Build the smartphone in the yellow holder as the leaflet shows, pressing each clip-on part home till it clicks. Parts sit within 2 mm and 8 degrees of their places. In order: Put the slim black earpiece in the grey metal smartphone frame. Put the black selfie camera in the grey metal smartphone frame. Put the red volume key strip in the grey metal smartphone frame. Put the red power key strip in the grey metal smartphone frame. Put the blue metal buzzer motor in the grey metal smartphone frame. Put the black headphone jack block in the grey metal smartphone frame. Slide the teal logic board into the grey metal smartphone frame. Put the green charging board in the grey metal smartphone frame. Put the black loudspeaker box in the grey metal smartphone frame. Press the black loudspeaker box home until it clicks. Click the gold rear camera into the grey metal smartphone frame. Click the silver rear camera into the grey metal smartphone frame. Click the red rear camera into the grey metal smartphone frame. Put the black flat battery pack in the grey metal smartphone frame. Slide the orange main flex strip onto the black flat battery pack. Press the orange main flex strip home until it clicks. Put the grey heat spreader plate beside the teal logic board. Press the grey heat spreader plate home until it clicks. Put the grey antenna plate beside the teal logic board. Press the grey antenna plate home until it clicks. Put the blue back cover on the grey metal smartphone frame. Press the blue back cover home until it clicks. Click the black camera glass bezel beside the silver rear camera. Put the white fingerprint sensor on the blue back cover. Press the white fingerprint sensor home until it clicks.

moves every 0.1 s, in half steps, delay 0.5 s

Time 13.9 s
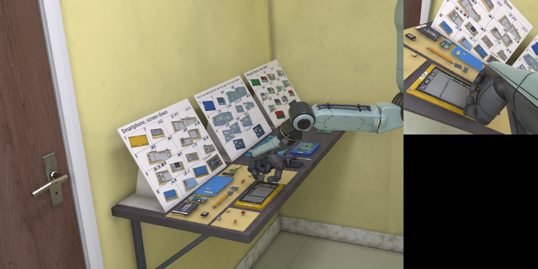C517 R542650613500600500421500562002t522541629i524572631m508552589r487549580e654595600

R519508534
R511508522502500499500
R505506511
hold
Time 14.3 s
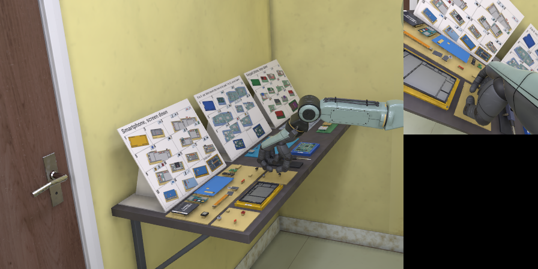C517 R552650632500600500420501560002t522541629i524572631m508552589r487549580e662594596

hold
hold
R500510500
R500520500
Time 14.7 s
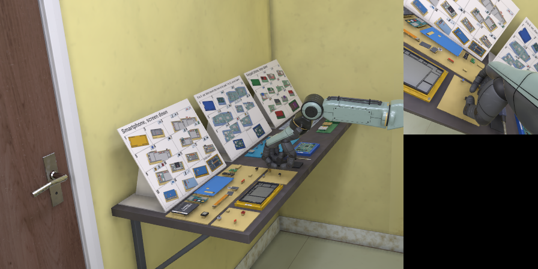C517 R556651640501600500420500560002t522541629i524572631m508552589r487549580e663594594

R500520500500498500500
R500514500
R500508500
R500506500
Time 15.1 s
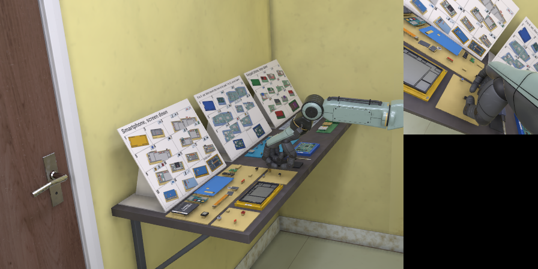C517 R557652640501600501420500560002t522541629i524572631m508552589r487549580e663594594

hold
R500502500
R502502499t500501500i500498500
Rt500505500i500495500
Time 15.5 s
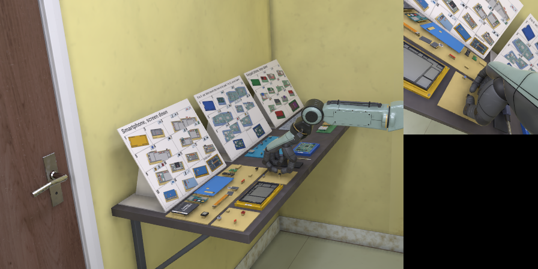C517 R557656640501600500419500559002t522541629i524572631m508552589r487549580e663594594

R500500500i500495500
Rt500504500i501495500
Rt500504500i501495500
Rt500500499i500499499
